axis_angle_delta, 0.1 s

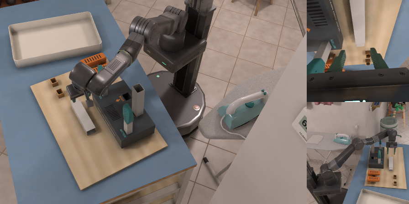R 764 121 189, -8 -32 -94, 97 -22 -1, 58. Base. Camera 1171 887 1278, -45 -40 -80, -72 69 6

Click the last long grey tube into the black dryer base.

position: 0.6 -0.1 -4.7; rotation: -0.86 -0.50 -0.07 0.5
base: 0.0 0.0 0.0
